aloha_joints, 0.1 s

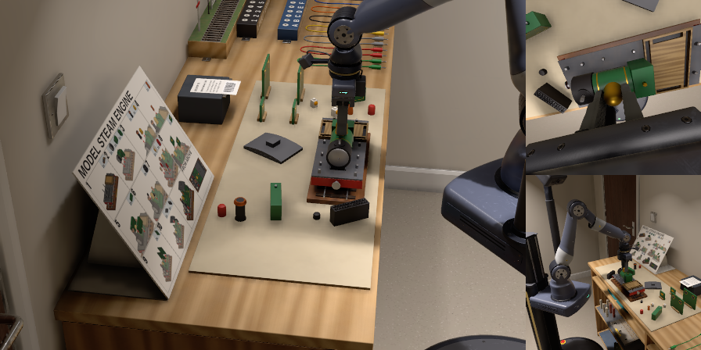R joints -45 27 94 0 59 -7, 352 292 987, -1 0 -100, 79 -61 0, 25. Torso joints 517. Base. Camera -940 1310 1904, 71 -45 -54, -54 -84 0
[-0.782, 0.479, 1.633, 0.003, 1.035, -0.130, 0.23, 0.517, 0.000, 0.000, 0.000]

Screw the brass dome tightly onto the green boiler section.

[-0.780, 0.480, 1.630, 0.006, 1.036, 0.320, 0.00, 0.517, 0.000, 0.000, 0.000]
